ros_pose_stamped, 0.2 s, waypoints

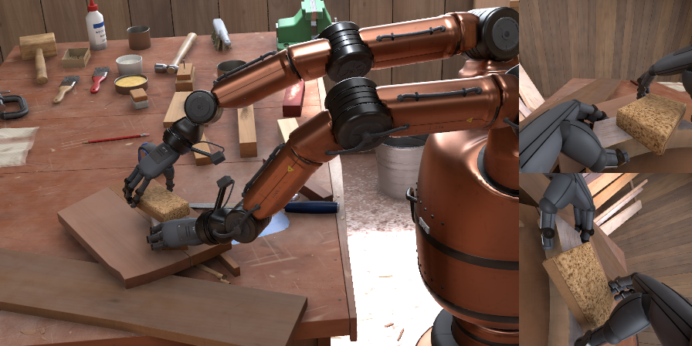R 746 -4 100, 27 -19 -94, 75 65 8, 79, tips 12 -6 104, 18 85 105, 3 85 105, -11 84 102. L 704 96 70, 35 -73 -59, -93 -36 -11, 44, tips 13 -9 105, 17 -66 105, 3 -65 105, -11 -64 102. Camera 461 1541 985, 3 -88 -48, -100 -1 -6
right_pose: {position: {x: 0.7457, y: -0.0036, z: 0.1003}, orientation: {x: 0.416, y: 0.894, z: -0.033, w: 0.164}}
right_gripper: {position: 0.0790}
right_thumb: {thumb_x: 0.0124, thumb_y: -0.0064, thumb_z: 0.1041}
right_index: {index_x: 0.0178, index_y: 0.0854, index_z: 0.1051}
right_middle: {middle_x: 0.0035, middle_y: 0.0851, middle_z: 0.1055}
right_ring: {ring_x: -0.0108, ring_y: 0.0839, ring_z: 0.1022}
left_pose: {position: {x: 0.7037, y: 0.0965, z: 0.0696}, orientation: {x: 0.721, y: -0.525, z: 0.400, w: 0.213}}
left_gripper: {position: 0.0439}
left_thumb: {thumb_x: 0.0130, thumb_y: -0.0094, thumb_z: 0.1046}
left_index: {index_x: 0.0174, index_y: -0.0663, index_z: 0.1055}
left_middle: {middle_x: 0.0033, middle_y: -0.0654, middle_z: 0.1052}
left_ring: {ring_x: -0.0107, ring_y: -0.0641, ring_z: 0.1020}

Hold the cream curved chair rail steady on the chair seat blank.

right_pose: {position: {x: 0.7460, y: -0.0035, z: 0.1002}, orientation: {x: 0.416, y: 0.894, z: -0.033, w: 0.164}}
right_gripper: {position: 0.0758}
right_thumb: {thumb_x: 0.0125, thumb_y: -0.0049, thumb_z: 0.1041}
right_index: {index_x: 0.0179, index_y: 0.0839, index_z: 0.1055}
right_middle: {middle_x: 0.0037, middle_y: 0.0836, middle_z: 0.1056}
right_ring: {ring_x: -0.0107, ring_y: 0.0835, ring_z: 0.1021}
left_pose: {position: {x: 0.7033, y: 0.0970, z: 0.0677}, orientation: {x: 0.722, y: -0.523, z: 0.398, w: 0.216}}
left_gripper: {position: 0.0290}
left_thumb: {thumb_x: 0.0161, thumb_y: -0.0471, thumb_z: 0.0938}
left_index: {index_x: 0.0166, index_y: -0.0446, index_z: 0.1005}
left_middle: {middle_x: 0.0037, middle_y: -0.0528, middle_z: 0.1022}
left_ring: {ring_x: -0.0110, ring_y: -0.0582, ring_z: 0.1011}
